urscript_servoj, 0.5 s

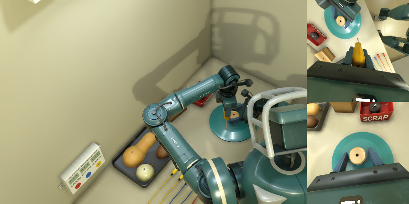R joints 35 29 -50 102 -130 57 -4, 504 -26 49, 41 59 -70, 82 -58 -1, 60. L joints 98 24 -84 103 -81 98 162, 407 45 241, 0 0 -100, -99 15 0, 27. Torso joints 449. Base. Camera -491 410 1552, 62 -6 -78, -23 -97 -11
servoj([0.6164, 0.5140, -0.8758, 1.7820, -2.2754, 0.9914, -0.0772]) # right
rq_move(115) # right
servoj([1.7067, 0.4118, -1.4594, 1.8027, -1.4117, 1.7017, 2.8234]) # left
rq_move(192) # left
set_torso([0.449])
set_base([0.000, 0.000, 0.0000])

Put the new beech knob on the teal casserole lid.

servoj([0.6627, 0.5076, -0.8572, 1.8151, -2.2779, 1.0595, -0.0220]) # right
rq_move(134) # right
servoj([1.7069, 0.4121, -1.4591, 1.8021, -1.4114, 1.7019, 2.8226]) # left
rq_move(255) # left
